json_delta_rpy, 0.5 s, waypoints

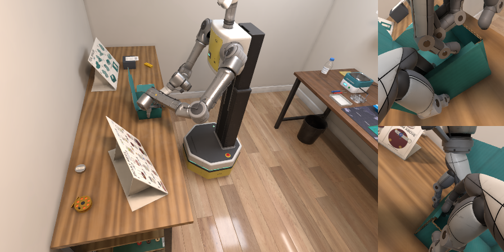R 507 118 83, 14 4 -99, 96 23 15, 22, tips 15 24 122, 17 78 122, 7 47 80, -11 43 71. L 597 131 28, 0 0 -100, 3 100 0, 3, tips 18 -45 131, 25 -65 134, 6 -65 132, -11 -65 130. Base. Camera 660 1278 1022, -22 -69 -69, -97 25 6

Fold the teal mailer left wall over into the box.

{"right": {"position": {"x": -0.9, "y": -2.7, "z": -23.9}, "rotation": {"roll": -0.4, "pitch": 0.7, "yaw": 0.0}, "thumb": {"thumb_x": -0.4, "thumb_y": -0.3, "thumb_z": 0.0}, "index": {"index_x": 0.0, "index_y": 0.1, "index_z": 2.3}, "middle": {"middle_x": 0.0, "middle_y": 0.0, "middle_z": 0.1}, "ring": {"ring_x": 0.0, "ring_y": 0.0, "ring_z": 0.1}}, "left": {"position": {"x": -0.8, "y": 0.6, "z": -11.3}, "rotation": {"roll": 0.2, "pitch": 0.0, "yaw": 0.2}, "grip": 0.00, "thumb": {"thumb_x": -5.0, "thumb_y": -27.0, "thumb_z": -14.0}, "index": {"index_x": -2.4, "index_y": 17.0, "index_z": -7.0}, "middle": {"middle_x": -0.4, "middle_y": 8.9, "middle_z": -4.8}, "ring": {"ring_x": 0.0, "ring_y": 7.0, "ring_z": -3.0}}, "base": {"forward": -0.1, "left": -0.1, "turn_left": 0.0}}
